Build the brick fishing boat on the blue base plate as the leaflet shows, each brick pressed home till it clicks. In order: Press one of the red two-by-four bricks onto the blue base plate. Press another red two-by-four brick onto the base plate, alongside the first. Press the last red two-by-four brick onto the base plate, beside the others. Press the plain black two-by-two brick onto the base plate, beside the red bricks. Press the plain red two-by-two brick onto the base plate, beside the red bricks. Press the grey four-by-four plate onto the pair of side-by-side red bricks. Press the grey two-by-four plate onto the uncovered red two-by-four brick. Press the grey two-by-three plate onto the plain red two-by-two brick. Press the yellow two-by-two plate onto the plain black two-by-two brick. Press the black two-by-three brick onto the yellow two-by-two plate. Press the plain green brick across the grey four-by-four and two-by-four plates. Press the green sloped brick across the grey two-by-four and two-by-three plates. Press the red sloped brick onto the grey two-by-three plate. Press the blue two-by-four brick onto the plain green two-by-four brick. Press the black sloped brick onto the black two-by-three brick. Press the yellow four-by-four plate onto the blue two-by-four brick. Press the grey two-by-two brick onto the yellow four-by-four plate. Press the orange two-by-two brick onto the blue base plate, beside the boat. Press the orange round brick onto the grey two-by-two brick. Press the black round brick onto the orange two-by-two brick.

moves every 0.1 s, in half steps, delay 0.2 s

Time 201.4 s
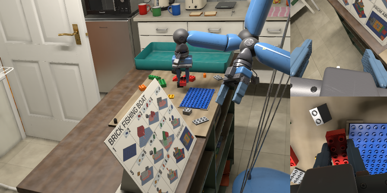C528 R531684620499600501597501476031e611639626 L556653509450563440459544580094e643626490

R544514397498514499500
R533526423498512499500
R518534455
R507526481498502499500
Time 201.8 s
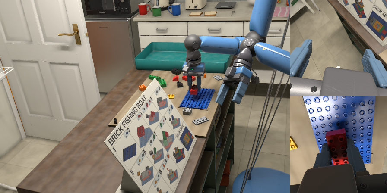C528 R541686597500600500593500464031e616640623 L556653509450563440459544580094e643626490

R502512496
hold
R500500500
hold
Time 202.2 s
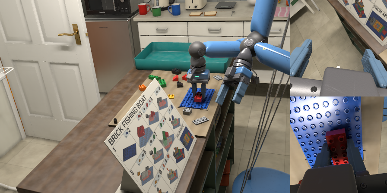C528 R543690593500600500593500463031e617640622 L555653509450563441459544580094e643626490

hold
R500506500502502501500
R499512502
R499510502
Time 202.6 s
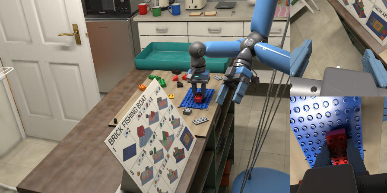C528 R543691593500600500593500462031e617640622 L556653509450563441459544580094e643626490

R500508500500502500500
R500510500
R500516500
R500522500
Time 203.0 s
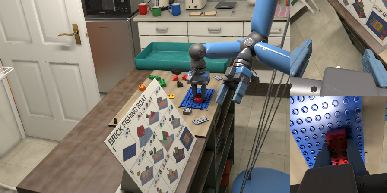C528 R543692593500600500592500461031e617640622 L556653509450563440459544580094e643626490

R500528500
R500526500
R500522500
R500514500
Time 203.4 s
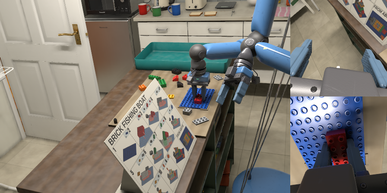C528 R543693593499600501592501461031e617640622 L556653509450563441459543580094e643626490

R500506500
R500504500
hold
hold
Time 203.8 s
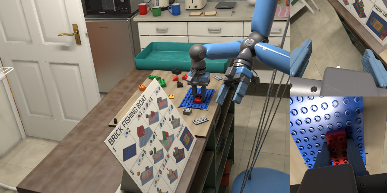C528 R543693593499600500592501461031e617640622 L556653509450563441459544580094e643626490

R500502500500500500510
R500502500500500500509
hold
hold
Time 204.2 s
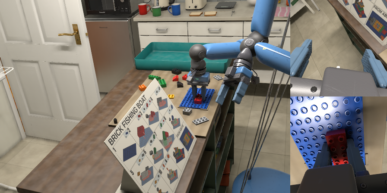C528 R543693593499600500592501461031e617640622 L556653509450563440459544580094e643626490

R500498500
R500482500
R498466504500498500500
R482460513500482500500
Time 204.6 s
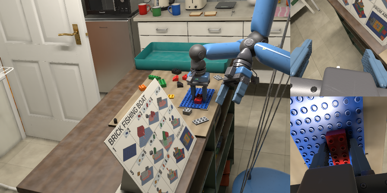C528 R543692593500600500592501461041e617640622 L555653509450563440459544580094e643626490

R462462526500464500537
R440472539501444498500
R423486550501428498500
R419494553500422500500
